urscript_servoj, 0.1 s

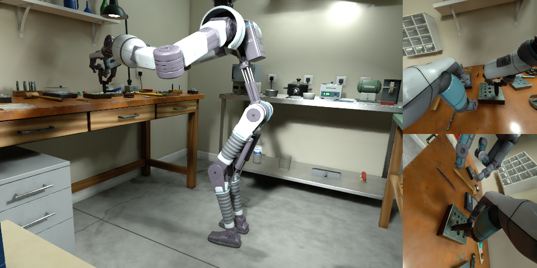R joints 92 1 -80 81 32 -61 10, 782 320 1006, 51 -15 -85, 41 91 8, 5, tips 22 39 153, 24 73 155, 9 56 78. L joints 20 66 4 115 57 -42 42, 693 436 1063, 38 -38 -84, -92 -18 -34, 31, tips 22 -23 153, 22 -94 155, 9 -54 92. Torso joints 499. Base. Camera -545 1629 1069, 43 -88 -21, -90 -44 4
servoj([1.6003, 0.0116, -1.3895, 1.4086, 0.5529, -1.0650, 0.1700]) # right
rq_move(243) # right
set_thumb([0.022, 0.039, 0.153]) # right
set_index([0.024, 0.073, 0.155]) # right
set_middle([0.009, 0.056, 0.078]) # right
servoj([0.3524, 1.1577, 0.0665, 2.0142, 0.9973, -0.7343, 0.7348]) # left
rq_move(189) # left
set_thumb([0.022, -0.023, 0.153]) # left
set_index([0.022, -0.094, 0.155]) # left
set_middle([0.009, -0.054, 0.092]) # left
set_torso([0.499])
set_base([0.000, 0.000, 0.0000])

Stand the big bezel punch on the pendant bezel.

servoj([1.5956, 0.0115, -1.3911, 1.4073, 0.5473, -1.0619, 0.1712]) # right
rq_move(255) # right
set_thumb([0.026, 0.075, 0.138]) # right
set_index([0.030, 0.042, 0.140]) # right
servoj([0.3513, 1.1576, 0.0673, 2.0148, 0.9969, -0.7343, 0.7351]) # left
set_index([0.021, -0.093, 0.155]) # left
set_middle([0.009, -0.054, 0.093]) # left
set_base([0.000, 0.000, -0.0004])
